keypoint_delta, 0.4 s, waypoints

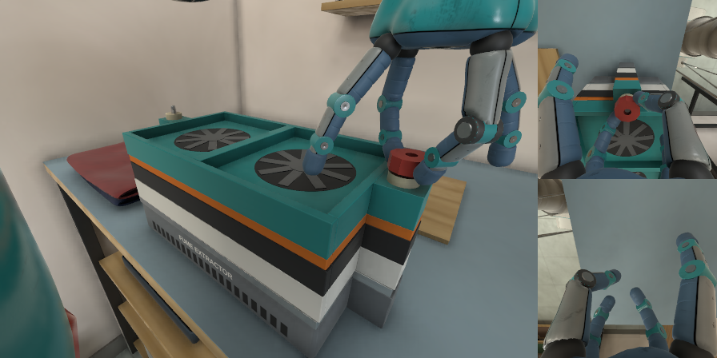R 313 14 43, 0 100 0, 100 0 10, 20, tips 0 -20 123, 75 0 122, 0 14 124, -32 0 123. L 108 72 176, 0 100 -2, 10 -2 -99, 23, tips 0 18 123, 75 0 122, 0 -18 123, -75 0 122. Base. Head 47 27. Camera 243, 0 45 89, 100 0 0

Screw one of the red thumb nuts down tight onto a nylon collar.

R500500500496500499505500500t500500500i500500500m500500500r500500500 L499500501489500515513499483t500492496i501500500m500511495r500500500 B500500500 E499500
